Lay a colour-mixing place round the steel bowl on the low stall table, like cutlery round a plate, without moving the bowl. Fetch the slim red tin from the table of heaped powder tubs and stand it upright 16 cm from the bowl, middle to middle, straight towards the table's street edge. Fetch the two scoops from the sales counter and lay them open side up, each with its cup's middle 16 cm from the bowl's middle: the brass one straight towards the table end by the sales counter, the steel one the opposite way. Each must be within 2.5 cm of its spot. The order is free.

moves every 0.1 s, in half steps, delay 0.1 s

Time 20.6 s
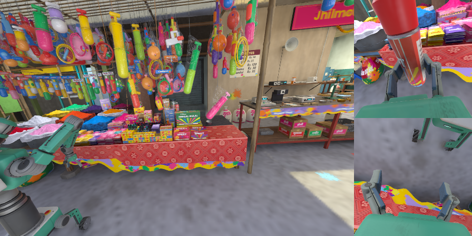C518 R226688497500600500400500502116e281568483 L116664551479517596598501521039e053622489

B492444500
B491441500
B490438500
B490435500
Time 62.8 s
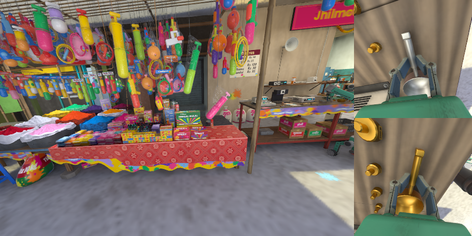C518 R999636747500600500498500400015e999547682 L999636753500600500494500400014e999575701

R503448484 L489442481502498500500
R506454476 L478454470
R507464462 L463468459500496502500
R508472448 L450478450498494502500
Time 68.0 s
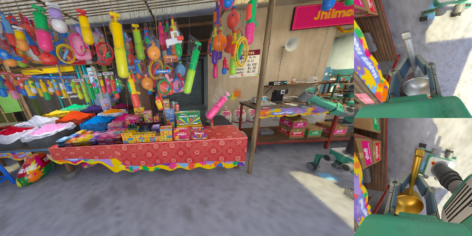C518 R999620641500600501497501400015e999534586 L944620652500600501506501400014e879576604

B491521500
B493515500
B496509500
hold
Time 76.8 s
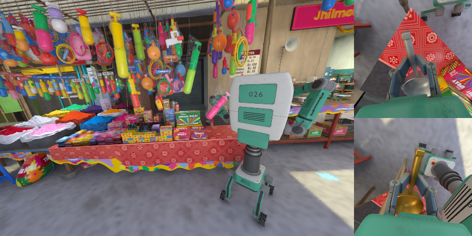C518 R774620562500600501429500429015e777534482 L701620645500600501436501423014e619575655

hold
hold
hold
hold
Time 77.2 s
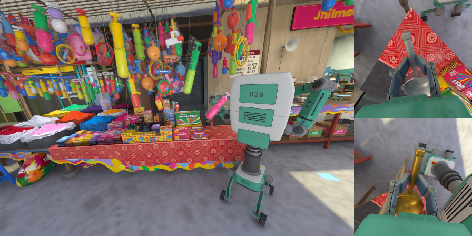C518 R773620563500600500430500429015e777534483 L700620646500600501436501423014e617576655

hold
hold
L475506534500504500500
L452516570500510500500
L437522589500512500500
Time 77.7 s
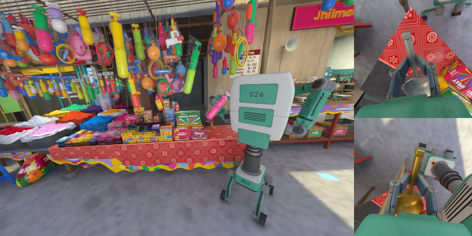C518 R773620563500600500430500429015e777534483 L699620648500600501435501424014e615577656

L439522589502512500500
L439520587502512502500
L439520587502512502500
L441520588502512502500
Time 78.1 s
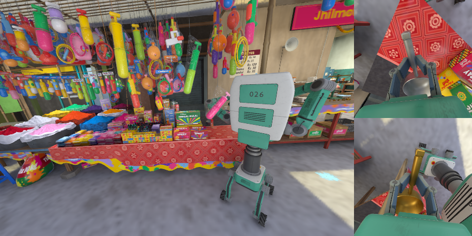C518 R773620563500600500430500429015e777534483 L686626667501600500429500430014e604589656

L441522588502512502500
L441520588502512500500
L439520587502512500500
L439520589502512500500
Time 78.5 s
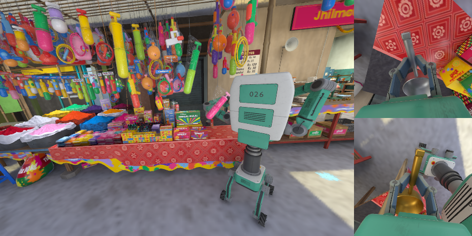C518 R773620563500600500430500429015e777534483 L674631685501600500423500436014e597597655

L439520589502512502500
L439520589502512502500
L439520587502512502500
L441518588504512500500
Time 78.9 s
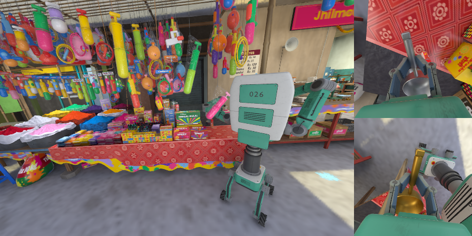C518 R773620563500600500430501429015e777534483 L661636704501600499418500443014e595601655

L441520588504512500500
L439520587502512502500
L437520583502512502500
L434520573504512500500
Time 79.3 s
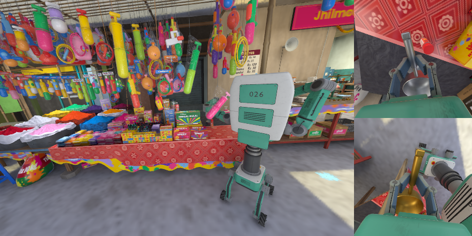C518 R773620563500600500430501429015e777534483 L650641720501600499414500449014e597601656

L431522563504510500500
L426522550502510500500
L423524540502510502500
L416528527504508502500
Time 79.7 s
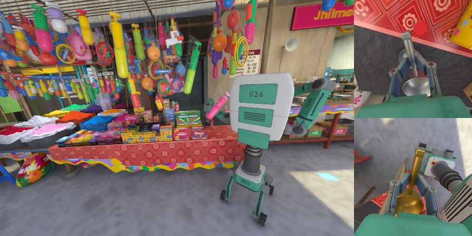C518 R773620563500600500430501429015e777534483 L634647736501600499410500457014e601601659

L411530515502508502500
L411530507502506500500
L417532505502506500500
L432540503
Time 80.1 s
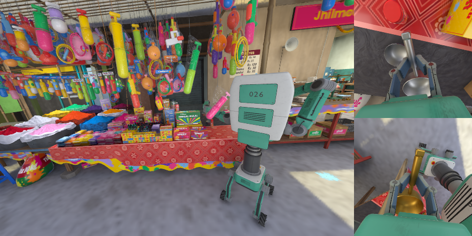C518 R773620563500600500430500429015e777534483 L616654741500600500407500462014e598605658

L448550500500504502500
L470560498
L486566497502500500500
L492568497
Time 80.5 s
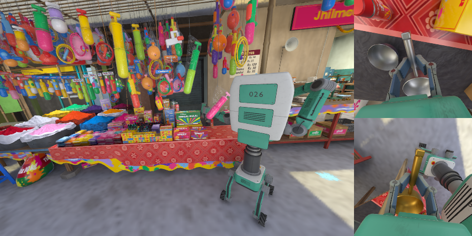C518 R773620563500600500429501429015e777534483 L604665742500600499406500465014e596609657

L494570496
L496570496500498500500
L496564496
L496538498
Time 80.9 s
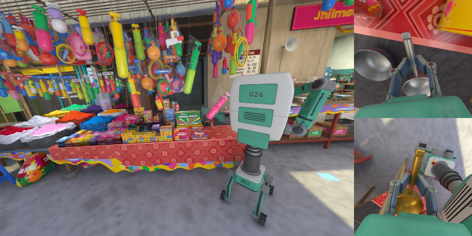C518 R773620563500600500430501429015e777534483 L603681742500600499407500464014e596613658

hold
L500494496
hold
hold
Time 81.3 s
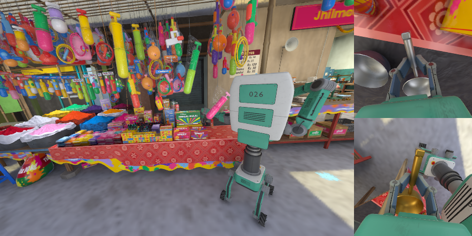C518 R773620563500600500430500429015e777534483 L602687742500600500407500464014e597615658

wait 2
L500494496502500500500
L500496496
L498510496
L498526496
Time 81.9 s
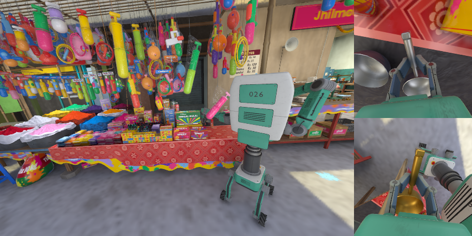C518 R773620563500600500430500429015e777534483 L602687742500600500407500464014e597615658

L496534496
L496530496
L496524496
L498518496
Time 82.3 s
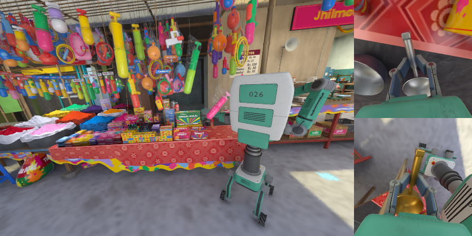C518 R773620563500600500430500429015e777534483 L602694742500600500407500464014e599617659

L498512496
L500508496
hold
hold
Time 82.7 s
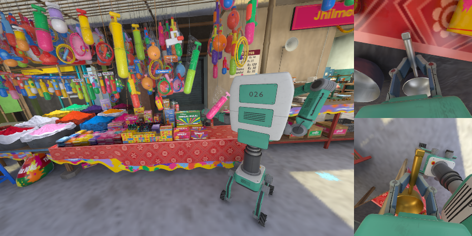C518 R773620563500600500430500429015e777534483 L601698742500600500407500464014e600619660

L500494496
hold
L500496496500500500534
hold
hold
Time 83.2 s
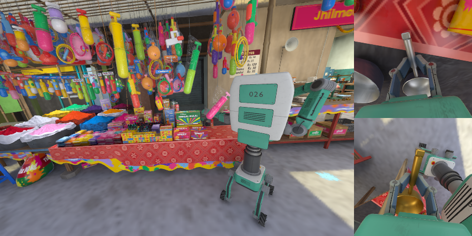C518 R773620563500600500430500429015e777534483 L601699742500600500407500464014e600619660

hold
hold
hold
hold
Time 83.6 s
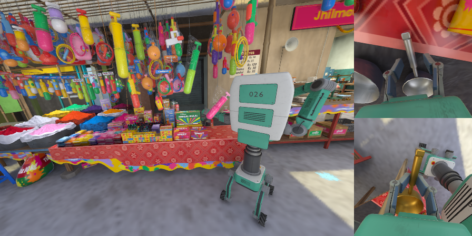C518 R773620563500600500430500429015e777534483 L601699742500600500407500464049e600619660

hold
hold
hold
L500492494
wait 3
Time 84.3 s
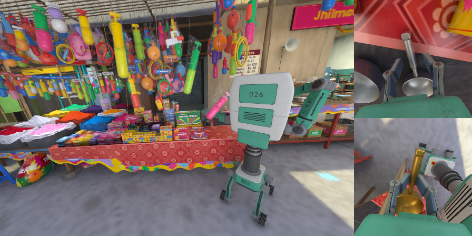C518 R773620563500600500430500429015e777534483 L601699742500600500407500464049e600619660

L502468496
L502440496
L504422496
L504420494
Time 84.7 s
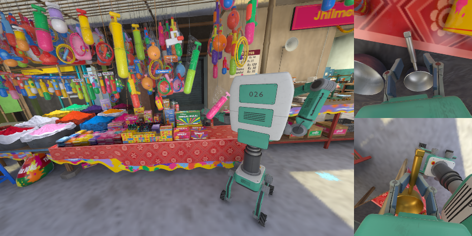C518 R773620563500600500430500429015e777534483 L602691742500600500407500464049e598617659

L506414496
L508406495
L510402495
L513404493
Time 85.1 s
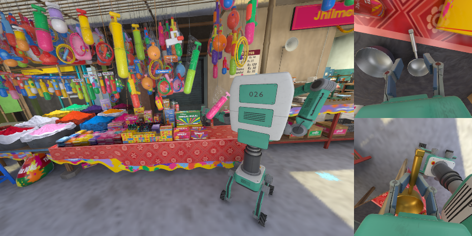C518 R773620563500600500430500429015e777534483 L603673742500600500407500464049e595612657

L529414488500500500500
L548430480
L573450470
L591466461
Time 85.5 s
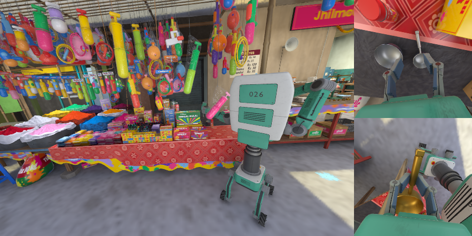C518 R773620563500600500430500429015e777534483 L611658739500600501407501464049e594608656

L600476458
L600478456
L594480449e506498502
L589482441500502498500e502502502
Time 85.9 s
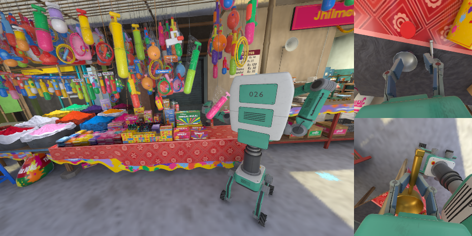C518 R773620563500600500430500429015e777534483 L631653731500600501407500464049e593607655

L578490430498504498500e494506498
L572494421498506498500e490506495
L563500413498506500500e483512491
L558502404498506500500
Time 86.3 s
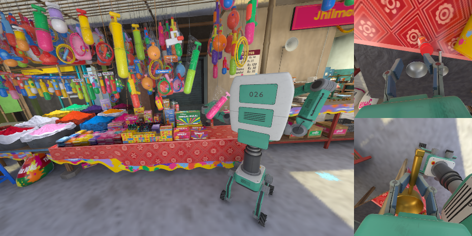C518 R773620563500600500430500429015e777534483 L647652717500600501406500466049e591608654

L554504400498508498500
L554506400498508498500
L554504400498508498500
L554504400498508500500
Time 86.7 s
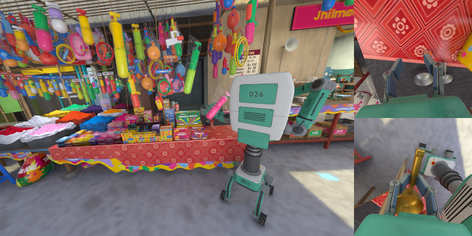C518 R773620563500600500430500429015e777534483 L658653697500600501404500471049e588610652

L554504400498508498500
L554506400498508498500
L554506400498508500500
L556504400498508500500
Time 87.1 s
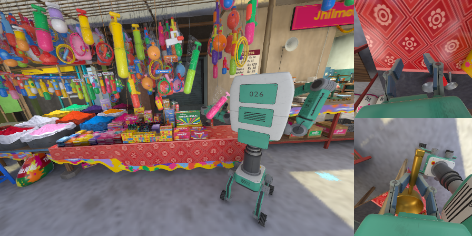C518 R773620563500600500430500429015e777534483 L670654677500600502403501477049e588609653

L556504400498508500500
L552504406496506498500
L531502438496504498500
L512500475
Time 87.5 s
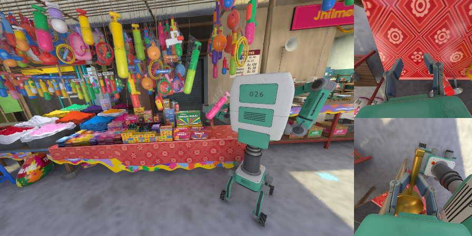C518 R773620563500600500430500429015e777534483 L680656659500600502402500481049e595603656

hold
L500498498
hold
hold
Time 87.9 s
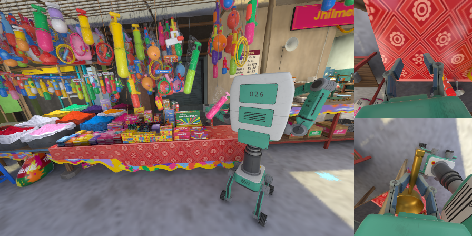C518 R773620563500600500430500429015e777534483 L681656657500600501402501482049e596602656

hold
hold
hold
L500498500
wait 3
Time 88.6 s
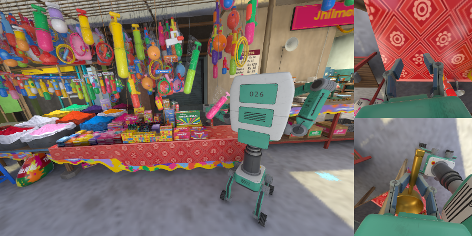C518 R773620563500600500430500429015e777534483 L681656658501600500402501482049e596602656

B500496505
B500484518
B501468533
L507492491 B501458543
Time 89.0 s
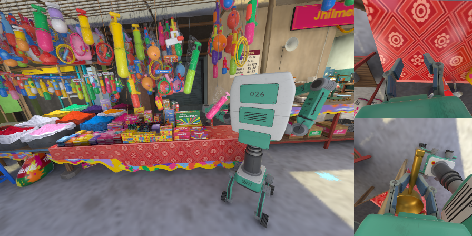C518 R773620564501600500432500427015e779534483 L678657656501600500402501478049e595602653

B501459542
B501470530
B500488515
B498503511
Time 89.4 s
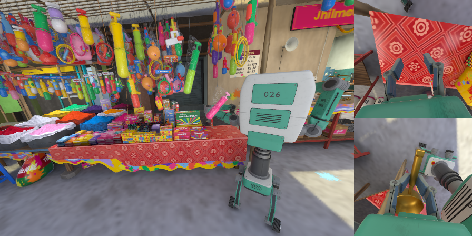C518 R784620560499600501440501420015e796534482 L680655641500600501405500469049e595602632

B495511518
B491512531
B487513544
B484515554
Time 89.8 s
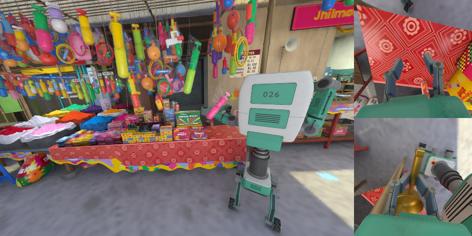C518 R772620567500600500445500416015e792534489 L663657642501600500407501462049e583603625

B482517563
B480520571
B478522576
B477524580
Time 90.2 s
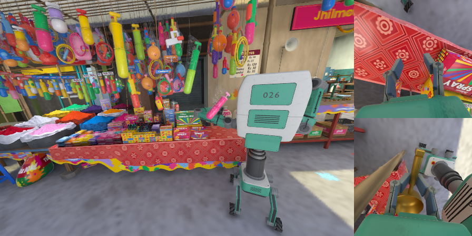C518 R751620577500600500462500408015e786534503 L630656630500600501416501446049e555603600

B476524581
B477524580
B477523577
B479521571
